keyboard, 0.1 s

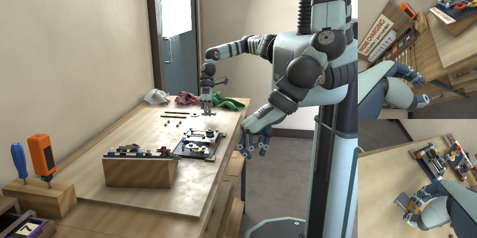R 108 477 1351, 0 100 4, -25 4 -97, 17, tips 13 23 104, 20 53 105, 5 53 105, -9 34 51. L 154 326 636, 1 100 1, 99 -1 12, 20, tips 12 -23 104, 20 -56 106, 5 -55 105, -8 -34 55. Base. Camera 527, -2 35 94, 100 6 0

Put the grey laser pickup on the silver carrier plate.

R> r1 x15
